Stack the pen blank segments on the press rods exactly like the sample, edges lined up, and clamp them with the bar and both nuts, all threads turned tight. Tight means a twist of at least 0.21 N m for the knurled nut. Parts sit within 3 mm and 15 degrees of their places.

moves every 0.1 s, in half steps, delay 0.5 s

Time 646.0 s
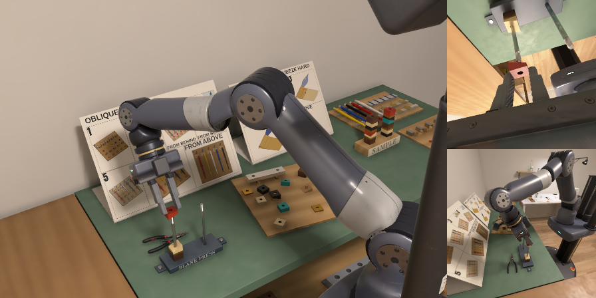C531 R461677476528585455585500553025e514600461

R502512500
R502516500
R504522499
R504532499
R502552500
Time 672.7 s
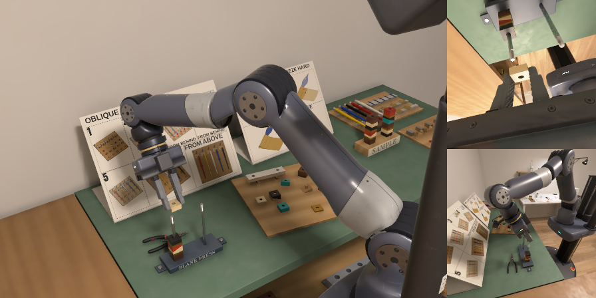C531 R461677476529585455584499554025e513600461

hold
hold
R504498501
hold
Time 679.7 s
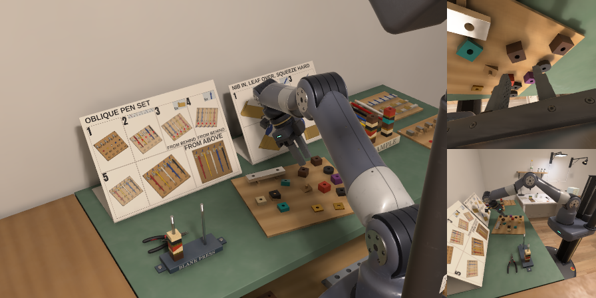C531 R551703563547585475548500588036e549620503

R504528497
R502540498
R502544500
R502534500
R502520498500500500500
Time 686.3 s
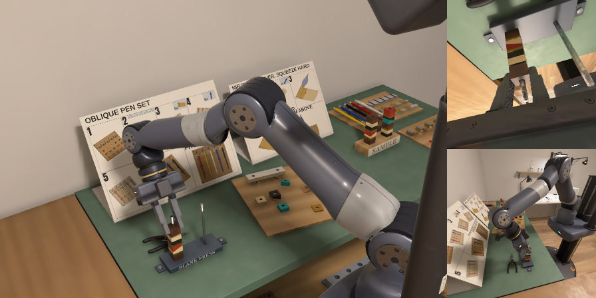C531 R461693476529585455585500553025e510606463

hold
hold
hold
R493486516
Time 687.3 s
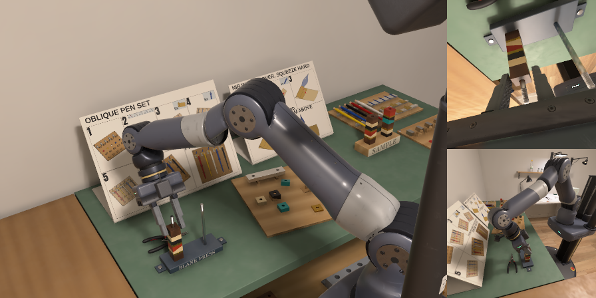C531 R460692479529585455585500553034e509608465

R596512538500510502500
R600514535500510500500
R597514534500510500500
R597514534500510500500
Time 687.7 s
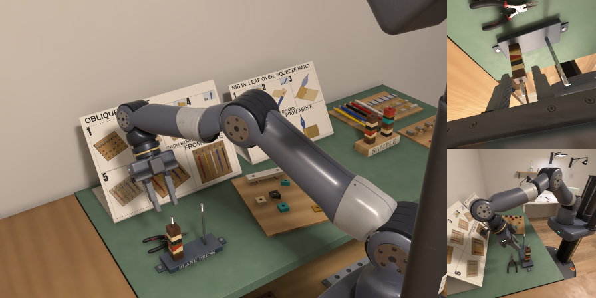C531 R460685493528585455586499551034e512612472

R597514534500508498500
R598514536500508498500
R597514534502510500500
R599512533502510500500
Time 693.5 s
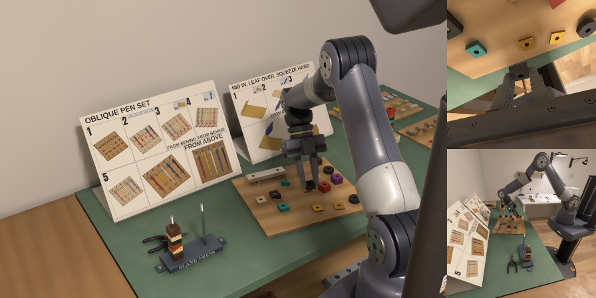C531 R543696521514585449597499526025e555593487

R415472454500490502500
R417472454500488502500
R417472456500488500500
R415470454498490500500
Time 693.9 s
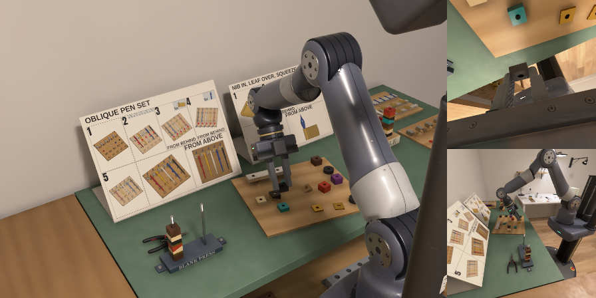C531 R524690511519585450594499534025e546590479

R415472454498490500500
R415472456500488502500
R417472458500488502500
R426476458500490500500
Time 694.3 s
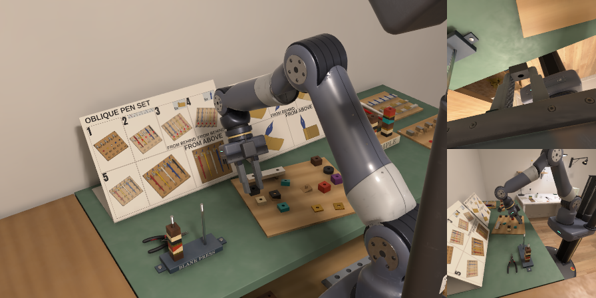C531 R507684502522585452591499541025e539589474

R450498470498494500500
R473518484
R491516495
hold
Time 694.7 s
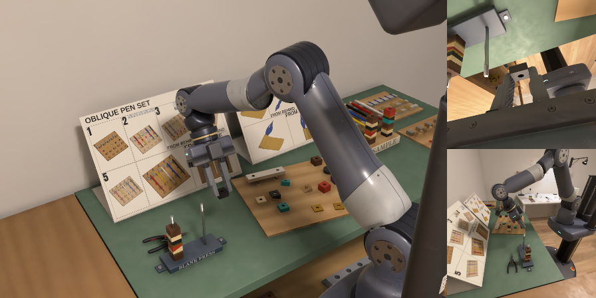C531 R485677491527585455586499550025e527591466

R504500499
hold
hold
R502500500
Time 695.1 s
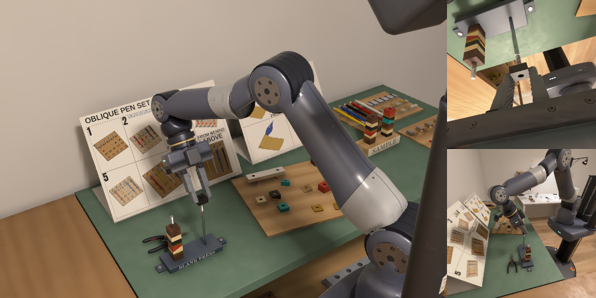C531 R478679487528584455585500553025e523594465

R504504501
R504508501
R504514499
R502524498
R502536500
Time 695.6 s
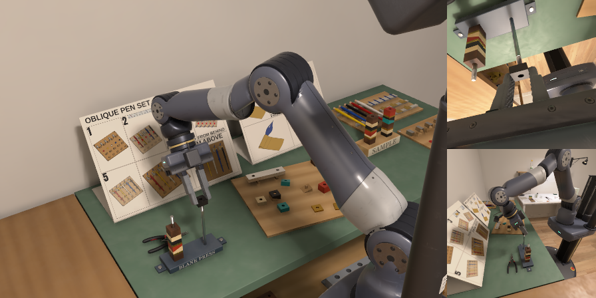C531 R478679487528585455585500553025e522594465

R502554500
R502568500
R502574500
R502574500
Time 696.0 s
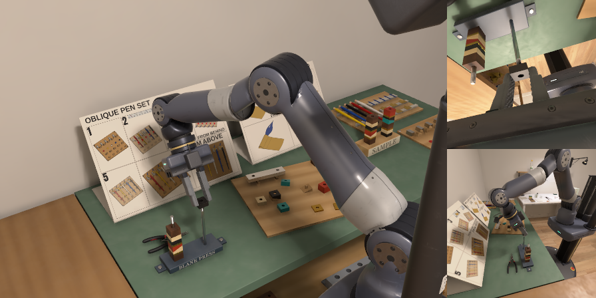C531 R478681487528585455585500553025e522595466

R502572500
R502564500
R502546500
R502526500
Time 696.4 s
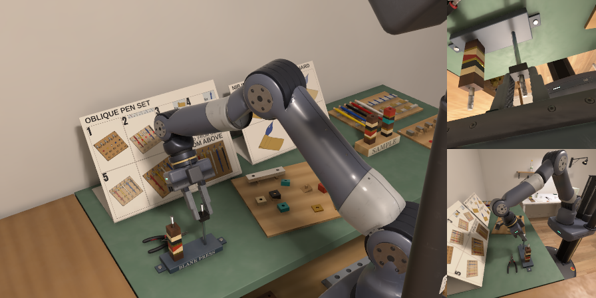C531 R478693487528584455585500553025e519599468

R502510500
hold
hold
R502502500502498500511
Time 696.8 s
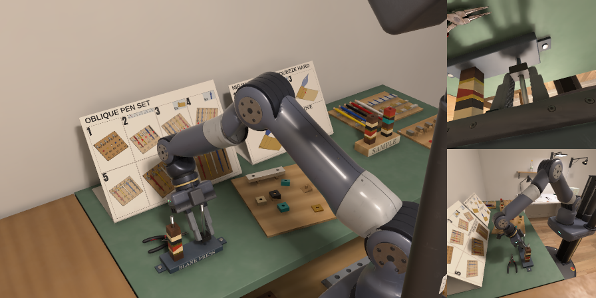C531 R478710487528585455585500553025e514608472

hold
R502502500500500500500
hold
hold
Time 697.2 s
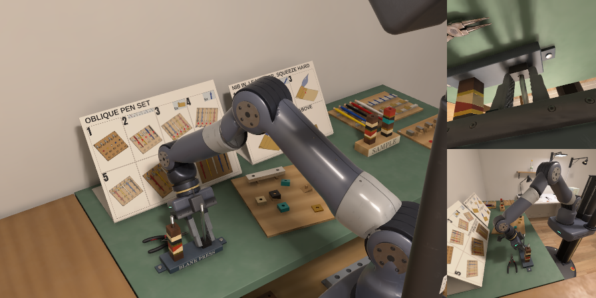C531 R478712487528585455585500553025e514609473

hold
R492492514
R485486533
R503480552500504500500
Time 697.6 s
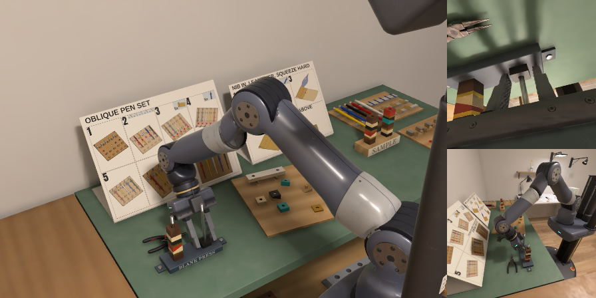C531 R478713487528585455585500553036e514609473

R530480566500510500500
R554482568500514500500
R570486563500514500500
R575486560500514500500
R576488562500514500497
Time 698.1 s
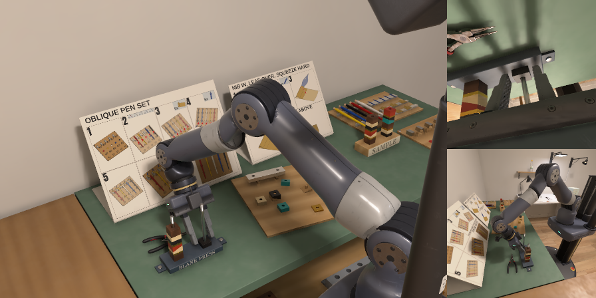C531 R476711490528585455585500553036e513611474

R576488562502514500500
R576488562502514500500
R573486560500514500500
R569488557500512500500
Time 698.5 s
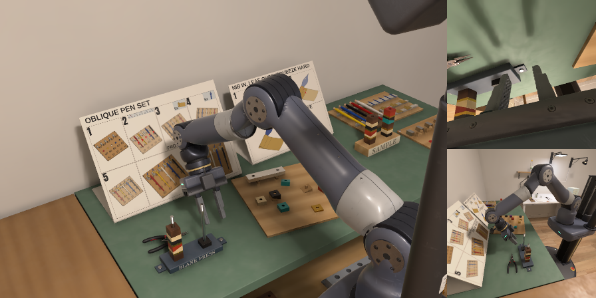C531 R488708507524585452590500544036e524610483

R555492545500510500500
R540494530500508500500
R521496515
hold
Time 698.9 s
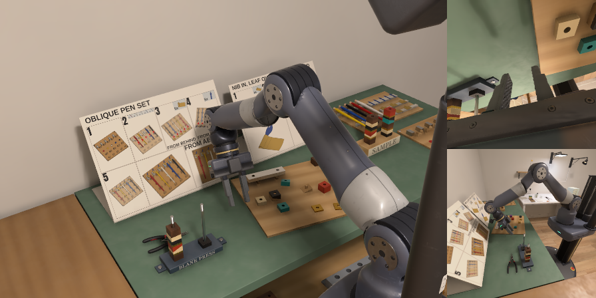C531 R502705519519585451594500535033e532609489

hold
R502512498
R504528497
R504540497
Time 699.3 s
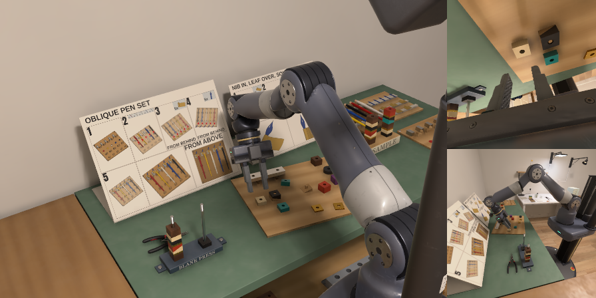C531 R514704529514585449596500527033e540610494

R502542498500498500500
R502534500
R502520500
hold
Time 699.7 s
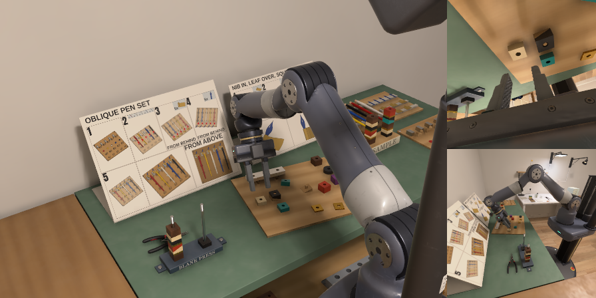C531 R515705530514585449596500527033e540612495

R500500498
R500500498500500500467
hold
hold
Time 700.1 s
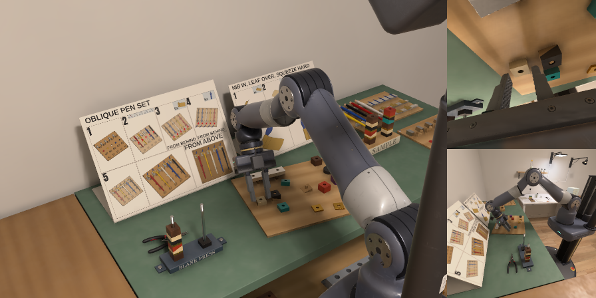C531 R516714530515585449596500528033e539616497

hold
hold
hold
R502476498
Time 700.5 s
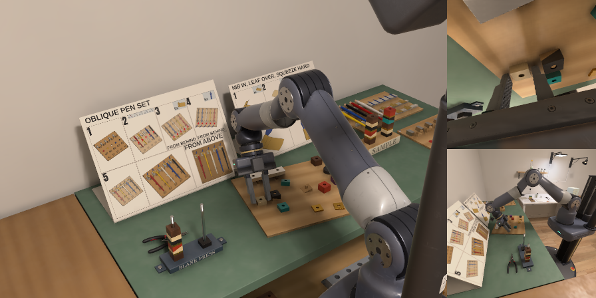C531 R516714530515585449596500528026e539616497

R499454494
R484436478502496500500
R466430459500492500500
R454432445500490500500
R446436436500490500500
R446440436498490500500
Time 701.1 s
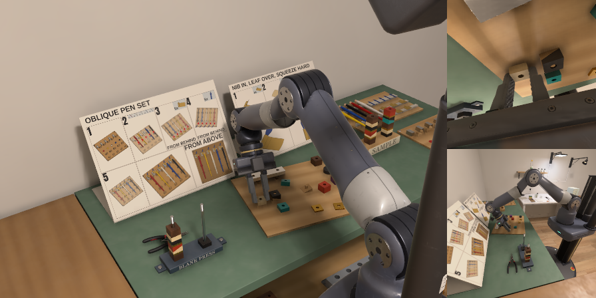C531 R515711530515585449596500528025e539613496

R449442438498488500500
R446442436500488500500
R446440436500488500500
R446444434498488500500
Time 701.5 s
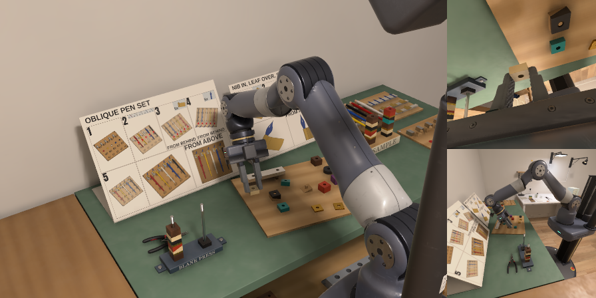C531 R507697520518585451594500534025e535602485

R444452433498488500500
R441468431500488500500
R444486433500488500500
R462510454500492500500
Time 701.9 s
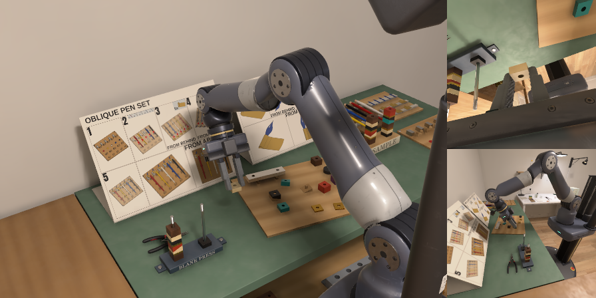C531 R495684506522585453591499542025e531595475

R482526479
R497522492
R502506498
R502498500500498502500
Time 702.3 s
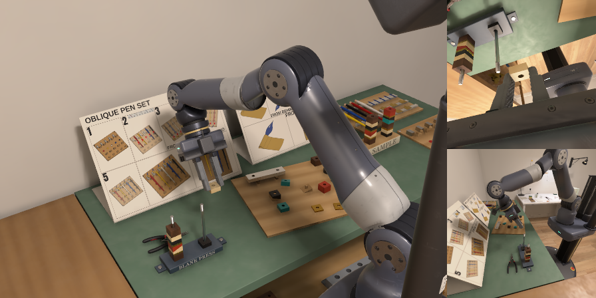C531 R482675491527585455586499550025e525592466

hold
R502498500500500500500
hold
R504502499
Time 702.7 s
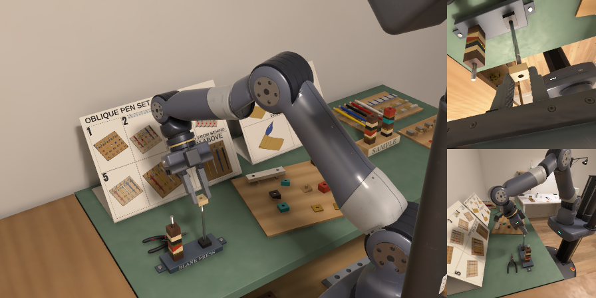C531 R478679487529585455585499552025e522594465

R504506501
R504510501
R502514500
R502528498
R502544498
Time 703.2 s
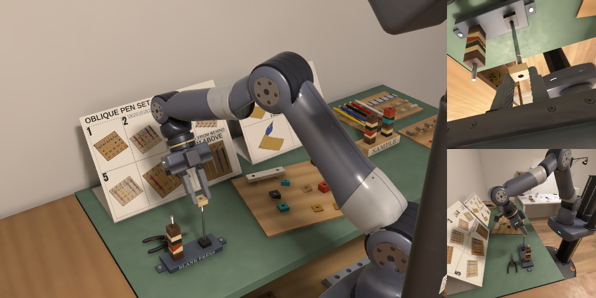C531 R478679487528585455585499553025e522594465

R502566500
R500586500
R500588500
R500578502
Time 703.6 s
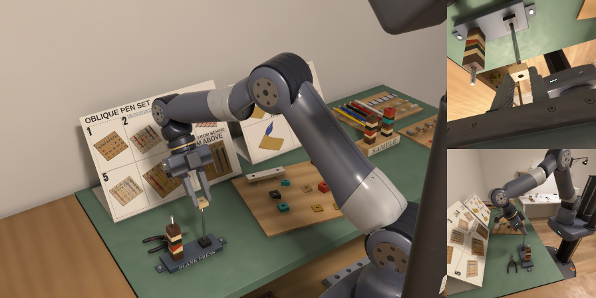C531 R478681487529585455585499553025e522595466

R500562502
R500538502
R500516500
hold
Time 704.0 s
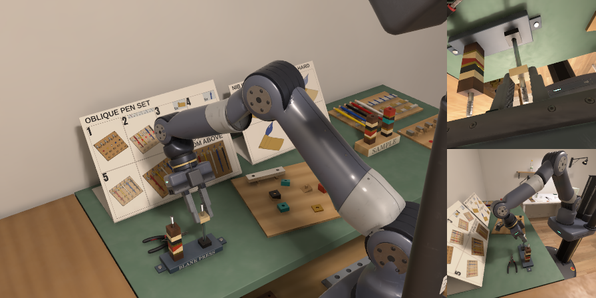C531 R478696487529585455585499553025e518600469

hold
R500498500500500502511
hold
hold
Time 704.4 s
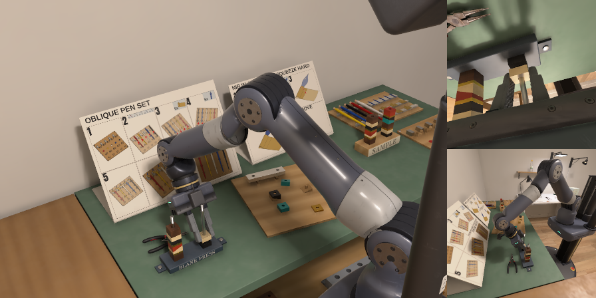C531 R478710487529584455585499553025e514608472

R502498500
hold
hold
hold
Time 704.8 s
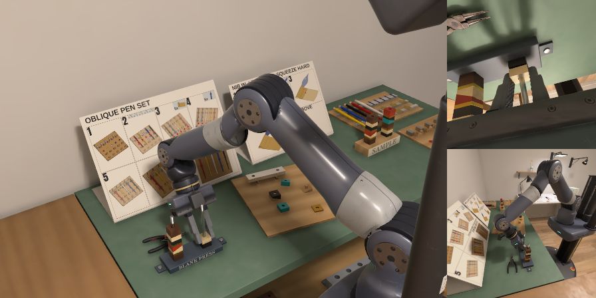C531 R478710487528585455585500553029e515607472

hold
R504498499
hold
R504498501
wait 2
R494484511
R488470526
R496460547500502500500
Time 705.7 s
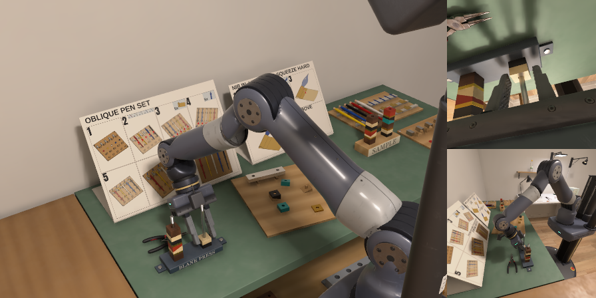C531 R478710487528585455585500553036e515607472

R511458561500504500500
R543472562500508500500
R572490552500510500500
R587496548500510500500
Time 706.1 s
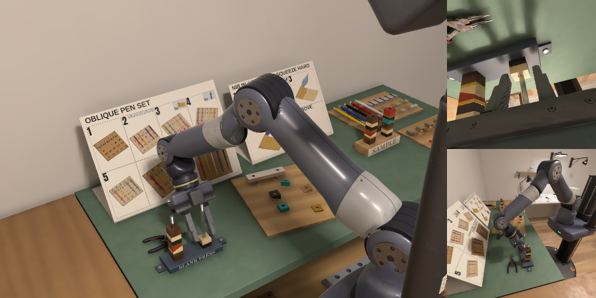C531 R477707490528585455585500553036e515608473

R591498545500510500500
R590500539500510500500
R593502535500510500500
R594502528500510500500
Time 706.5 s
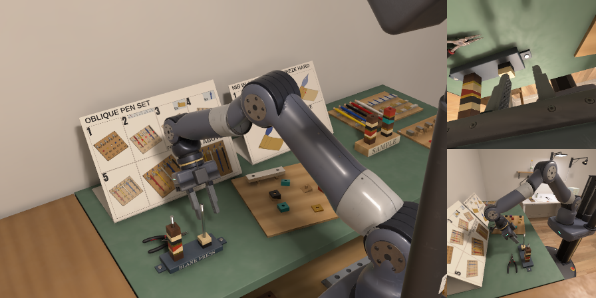C531 R485701503526585454588500548036e521607478

R597502522502510500500
R596502516502508498500
R600502513500508498500
R597504511500510500500
